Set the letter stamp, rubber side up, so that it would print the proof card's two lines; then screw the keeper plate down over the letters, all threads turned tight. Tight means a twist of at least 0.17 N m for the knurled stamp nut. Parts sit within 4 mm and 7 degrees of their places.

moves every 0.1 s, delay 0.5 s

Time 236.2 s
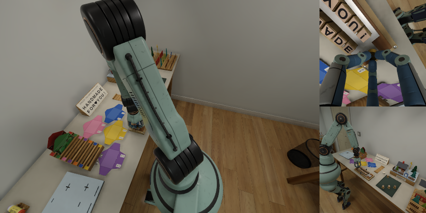C551 R467668349500600500501500400010t500488645i513506646m488507645e479523321 E427551

R501506499499534500500t500513493m516484487
R501506498499534500500t500514493i475492486m517483487
R501506498499533500500t500515492i474492485m517482486
R501506498499532500500t500516492i472493484m517480485
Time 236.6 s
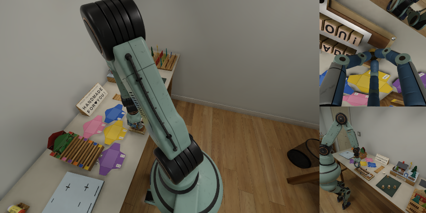C551 R467668349500600501457501410011t500489644i515503646m491511645e479523321 E427551

R501506498500521500500t500516491i471493483m517479484
hold
Rt500517490i469494481m517476483
R500505497499501501500
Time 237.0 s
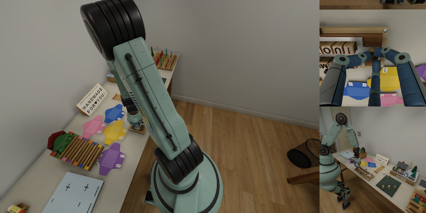C551 R467668349500600500420500441013t500489644i517500645m494514645e479523321 E427551

Rt500518489i467493480m518475481
Rt500519489i467493479m519475480
R499504497499501500500i468491479m520476480
R499495497t500511493i475495485m513480486
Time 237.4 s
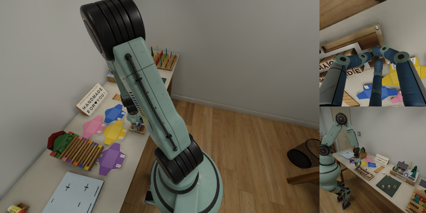C551 R467668349501600501408501461013t500490644i517498645m497516644e478523321 E427551

R498485497t500496500i491504496m498490497
R492475498499500500500t500486502i505513501m484498502
R484473499500497500500t500485503i508516503m481501503
R471481501500490501500t500488502i511514503m483503503
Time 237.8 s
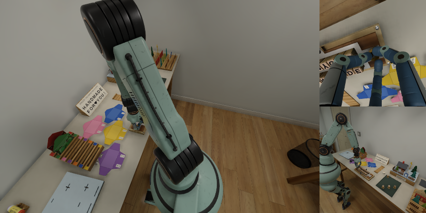C551 R467668349500600501408500461013t500490644i517498645m497516644e479523321 E427551

R460490502500482501500t500495501i505507502m491501502
R452496502500474501500t500499500i501503500m497500500
R448498502500469501500
R448501503501465501500
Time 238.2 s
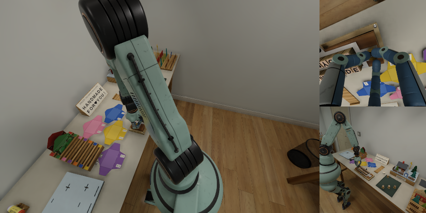C551 R465661349500600500408500460017t500481645i515504644m489511644e482518315 E427551

R447504504501461501500
R446505503501459501500
R447504503501458501500
R447504503501459502500
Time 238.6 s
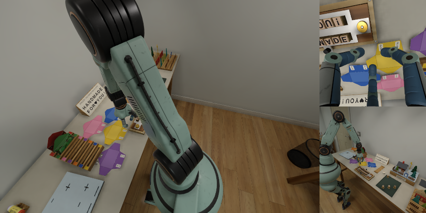C551 R447657349499600500425500434037t500473647i523513647m477513647e475521313 E427551

R447505503502460502500
R447505503502463502500
R447504504502466501500
R447504504502470501500
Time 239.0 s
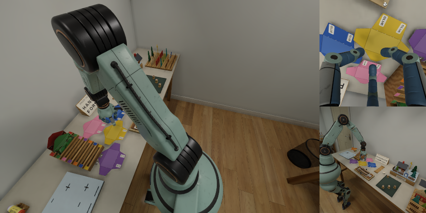C551 R424658351499600501474500403037t500473647i523513646m477513646e465528314 E427551

R447504503501476501500
R447503501501486501500
R447502499
R449501491
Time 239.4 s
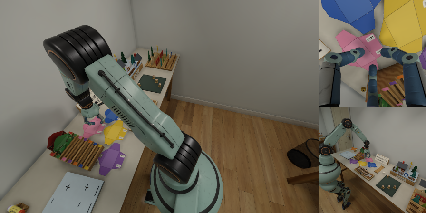C551 R400660352496600501532502405037t500473647i523513646m477513646e454539316 E427551

R452501481
R458500470
R467501463500500501500
R477504460
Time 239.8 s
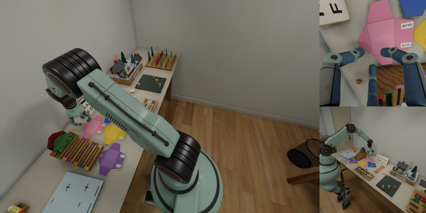C551 R377662353496600501559504419037t500473647i523513646m477513646e443554316 E427551

R484507461
R489510466
R492512471
R493512476
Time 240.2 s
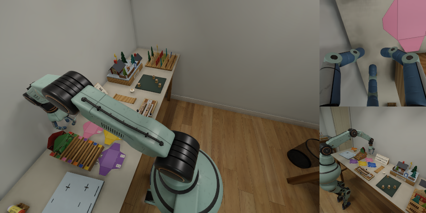C551 R358662343496600502558504419037t500473647i523513646m477513646e434566310 E427551

R494511481
R496509486
R497507490
hold
